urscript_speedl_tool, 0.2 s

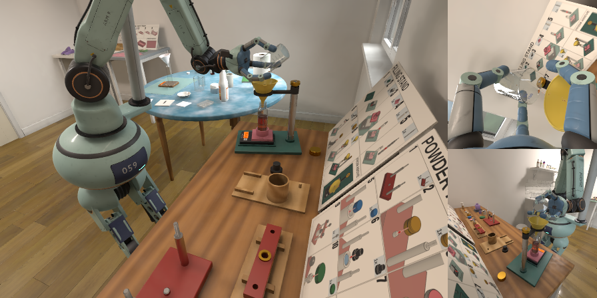R 134 178 768, 85 -5 -52, 8 100 4, 66, tips 0 -33 146, 45 26 147, -32 19 147. Base. Camera 463, -3 53 85, 100 6 0

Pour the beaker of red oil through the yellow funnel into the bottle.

speedl(in_tool([0.000, 0.000, 0.000, 0.00, 0.00, 0.00]), a=5)
rq_move(164)
set_thumb([0.000, 0.000, 0.000])
set_index([0.000, 0.000, 0.000])
set_middle([0.000, 0.000, 0.000])
set_base([0.000, 0.000, 0.00])
